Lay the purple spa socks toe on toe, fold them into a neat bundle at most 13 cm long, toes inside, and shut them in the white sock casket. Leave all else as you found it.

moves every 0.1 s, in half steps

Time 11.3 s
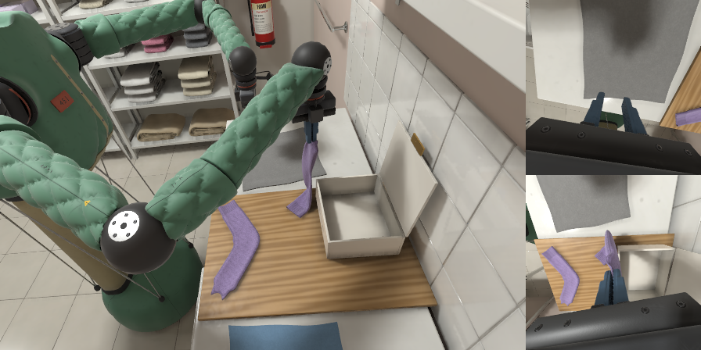C544 R519631409500600500599500514003e434600319 L472654479500600500502500400032e422586595

R527498435500582498500
R517496428500584498500
R504496425500584500500
R492498428500582500500
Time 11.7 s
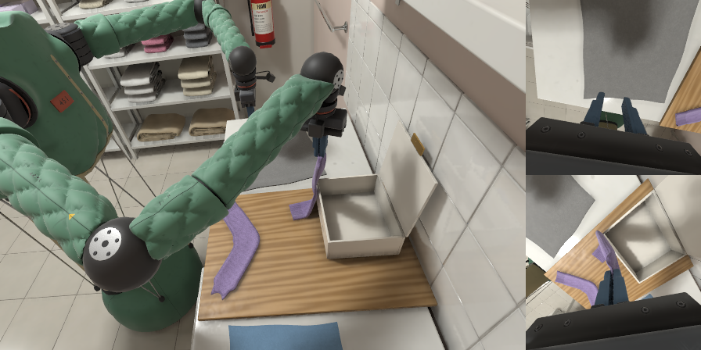C544 R522631394500600500588500452003e429601312 L472654479500600500502500400032e422586595

R478498431500582498500
R469496434500584498500 L498498500
R457496443500584500500 L500498494
R448496449500584500500 L505502480
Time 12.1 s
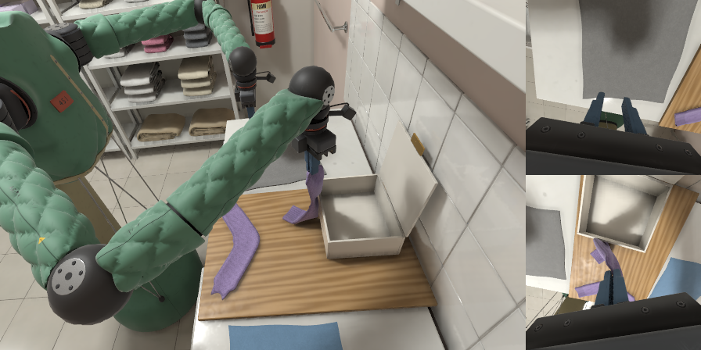C544 R514631380501600500542500409003e420603301 L473654478500600500502500400032e423586594

R440498457500582500500 L517506454
R433500463500582502500 L530510431498500500500
R435508463500570502500 L538514412
R439516456500554500500 L541516401498500499500
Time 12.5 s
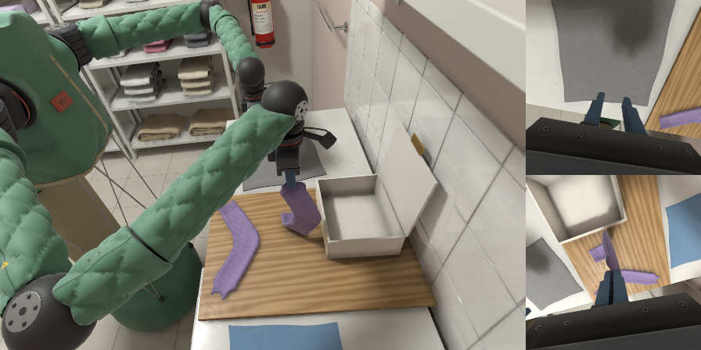C544 R502632372501600500492500400003e408605290 L478657464500600499502499400032e432588581

R448528443500532500500 L540514399e555518397
R454538431500514502500 L540516397498500499500e550516397
R461548429500504502500 L540516399496500499500
R467554434 L540516397
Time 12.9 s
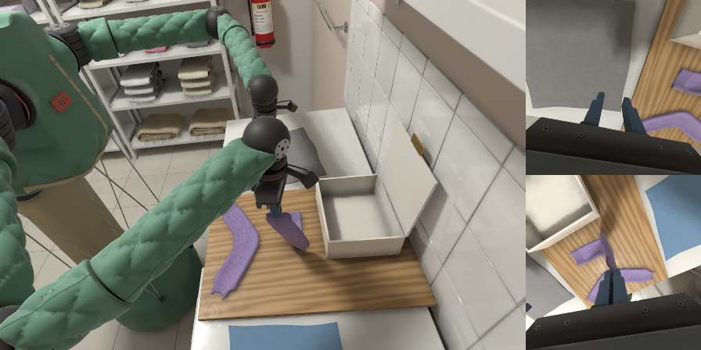C544 R491643356500600500477501403003e394606280 L488662438499600498502498400032e442591560

R476554444 L541514401497500497500
R477560450 L542516399497500497500
R481560457 L541516401496500499500
R484552463 L536518404
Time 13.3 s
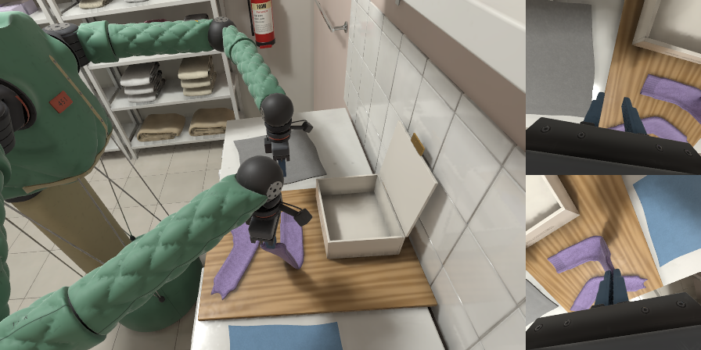C544 R487656345500600501477501403003e383607274 L497666416499600496502496400032e448595537

R487540474 L527526411
R490524484 L519534419
R495510495 L511538429
L503540439
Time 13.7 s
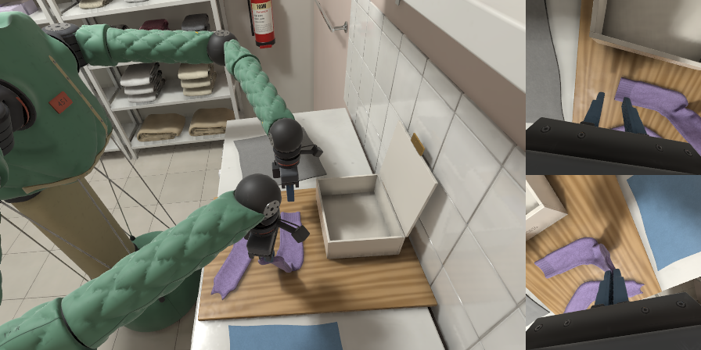C544 R486662342500600501477501403003e379608272 L501674398500600496502496400032e449600518

L499532457
R497494503 L499520471
L499506488
L498500500
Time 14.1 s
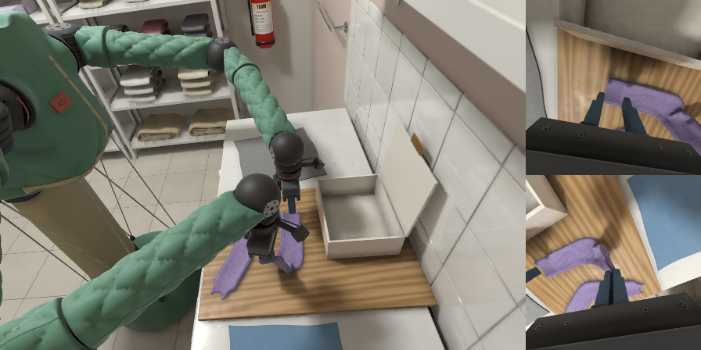C544 R486662342500600500477500403003e379608272 L501678392500600495502495400032e449603510

hold
hold
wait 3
R499496502
L497496505
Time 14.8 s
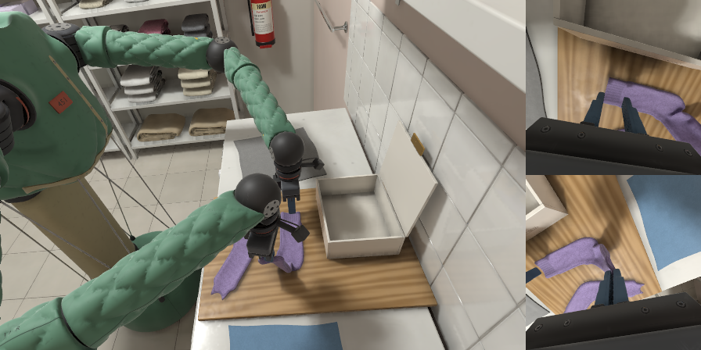C544 R486662342500600500477501403003e380608272 L501678392500600495502495400032e449603510

R499496502
hold
hold
L497508503500502498500
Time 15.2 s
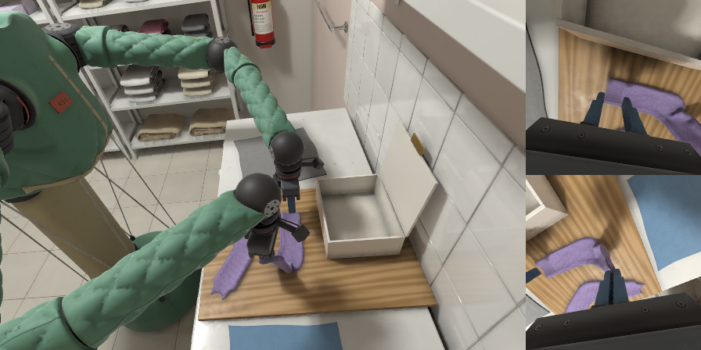C544 R486662342500600500477500403003e380608272 L501678393500600495502495400032e449603511

L495520503500504498500
L491532506500506500500
L491538506498508500500
L495536505
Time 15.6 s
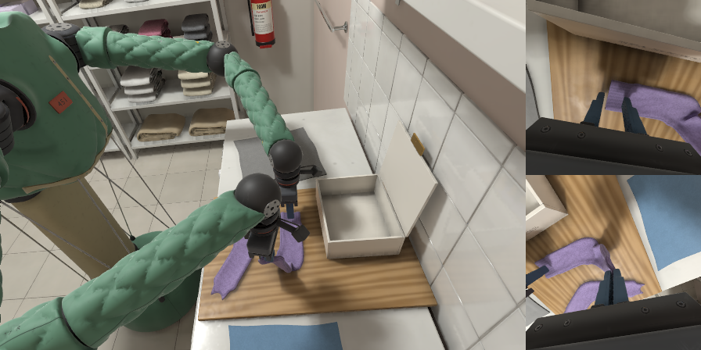C544 R486662342500600500477500403003e380608272 L500687394500600494497494400032e448607511

L497524503500502500494
L498512499
L497504495500500500482
L496498493
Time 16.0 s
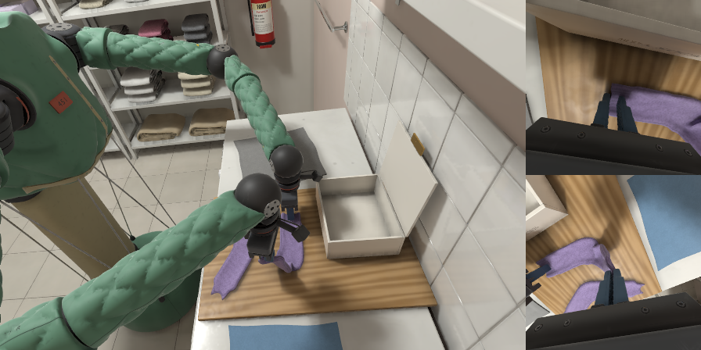C544 R486662342500600500477501403003e380608272 L500690393500600495497495400014e448609510

L498496490500500500493
L498496490500500500493
L498498490500500498495
L499498494
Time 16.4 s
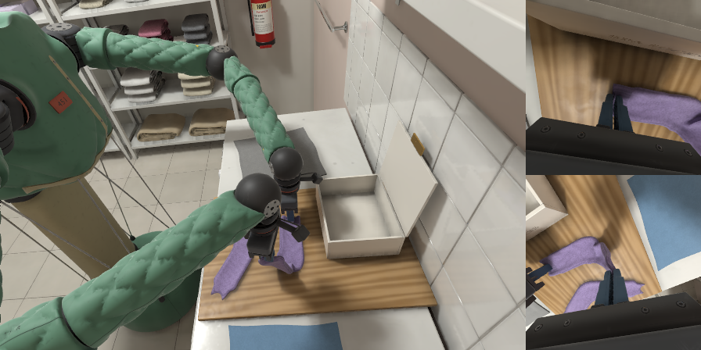C544 R486662342500600500477500403003e380608272 L500690390500600495497495400002e448609508

L497494497500500500500
L498488499
L497478497
L490462501
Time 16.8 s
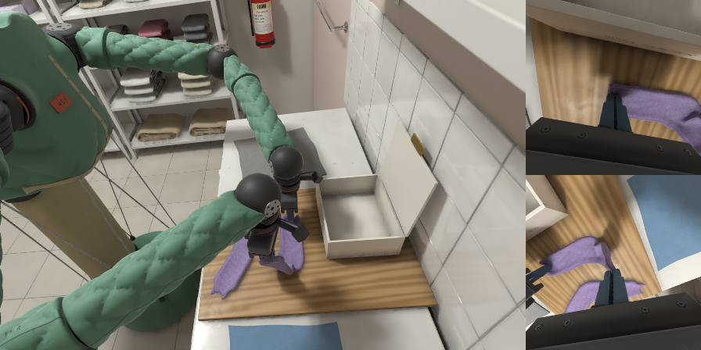C544 R486662342500600500477500403003e380608272 L500687389500600495497495400002e448608507

L481450507
L469438518
R492494502 L459434525
R486490501 L454432528
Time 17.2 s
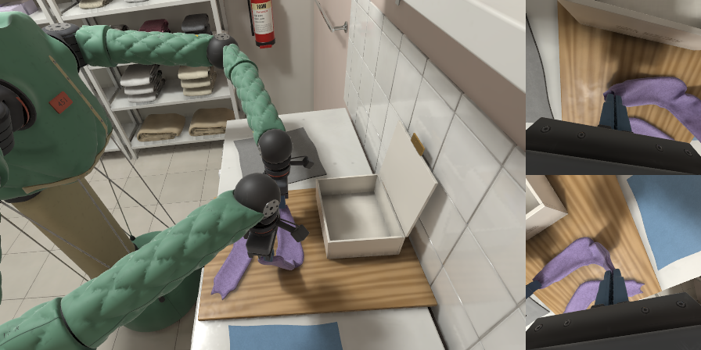C544 R485661342500600500477500403003e379608272 L494676393501600495497495400002e449602514

R480488501 L450434529
R478486502 L448442532502496501500
R475486500 L446448532504494501500
R474486502 L446452532506494500500
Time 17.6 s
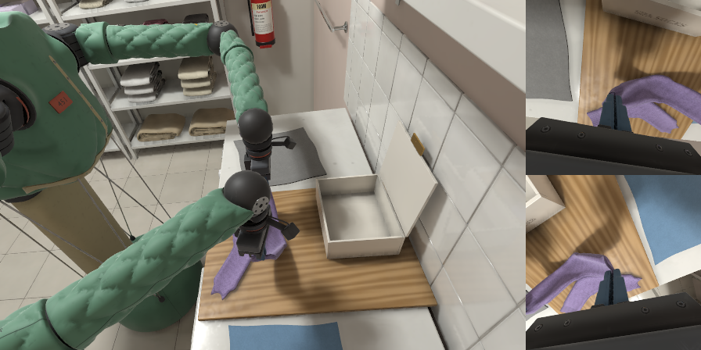C544 R481659342500600500477500403003e376607270 L483663399501600496499496400002e450594524

R476486502 L448460530507494502500
R482488501 L457468525504494501500
R486492501 L471478518502496501500
R492494502 L486490510502498501500
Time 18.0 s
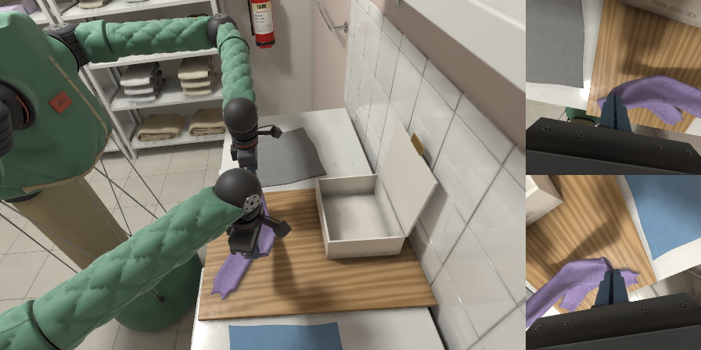C544 R477657342500600500477500403003e374605269 L475656405500600499503499400002e449590529

L495496503
hold
hold
hold
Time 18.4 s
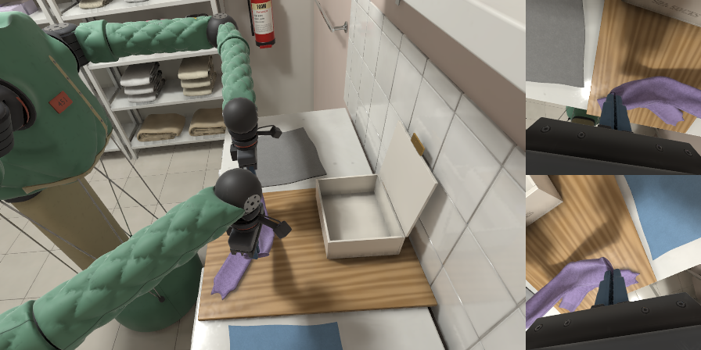C544 R477657342500600500477501403003e373605268 L475657405500600500503500400002e449590529

hold
hold
hold
hold
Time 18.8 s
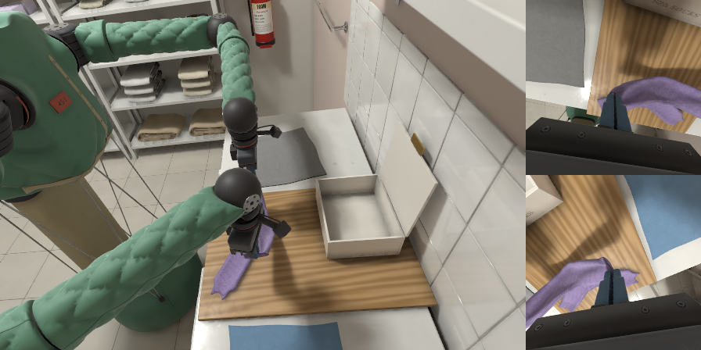C544 R477657342500600500477500403003e373605268 L474656405500600500503500400002e449590529

hold
hold
hold
hold
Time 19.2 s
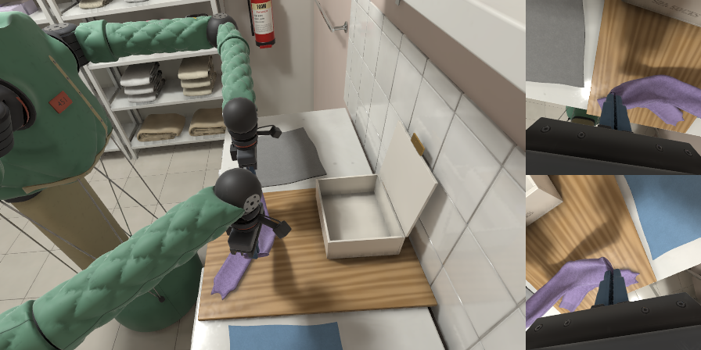C544 R477657342500600500477500403003e373605268 L474657405500600500503500400002e449590529

hold
hold
hold
hold
R496498501 L497498503
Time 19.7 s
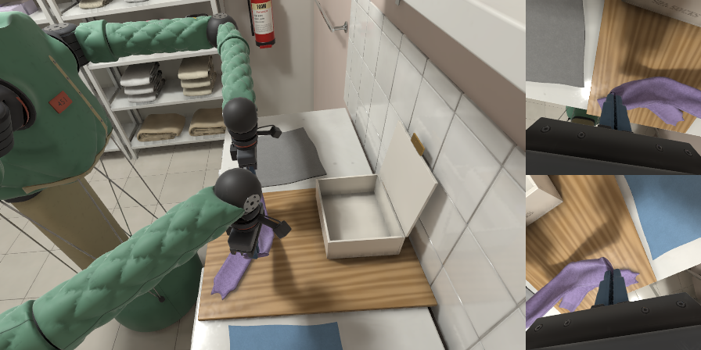C544 R477657342500600500477500403003e373605268 L474657405500600500503500400002e449590529

R494502501 L492502502500498500500
R488510501500502500500 L488510501500496500500
R482518501 L482520501500496500500
R475526500500502500500 L475526500500494500500
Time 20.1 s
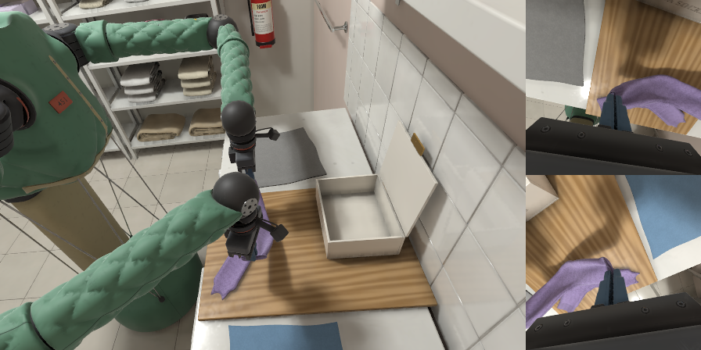C544 R476659342500600501476501403003e372605268 L473659405500600500505500400002e449591529

R471528499500504498500 L471530501500490500500
R467530498500506498500 L467530500500488500500
R460532498500506500500 L461532502500484500500
R458532498500508500500 L459532500500482498500
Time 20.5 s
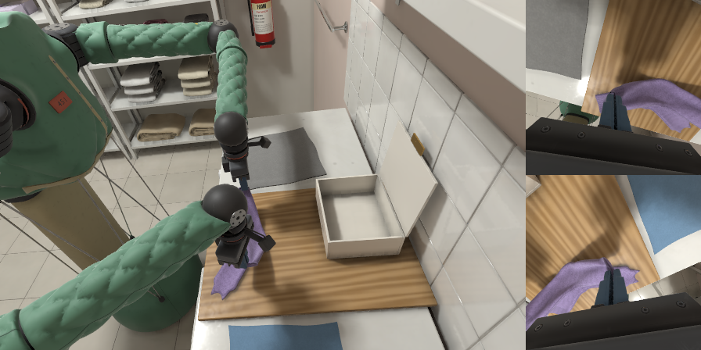C544 R468668341501600500473501404003e366605266 L466667404500600500515500401002e449596529

R460532498500508500500 L459532500500480500500
R460532498500510500500 L461532500500478500500
R460536496500510502500 L461536502500476500500
R460538496500510500500 L461540502500474500500
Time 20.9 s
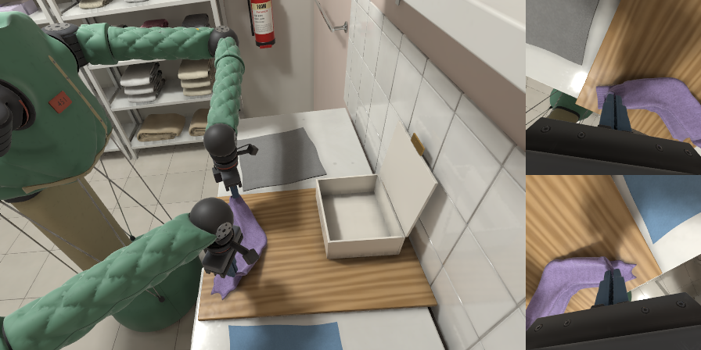C544 R460676340500600501466501406003e360604263 L457675404500600500531500405002e448601529

R462538497500510500500 L463538501500476500500
R466534496500510500500 L467536500498480500500
R473530499500506500500 L473532501498484500500
R480526501500504500500 L480526503500488500500
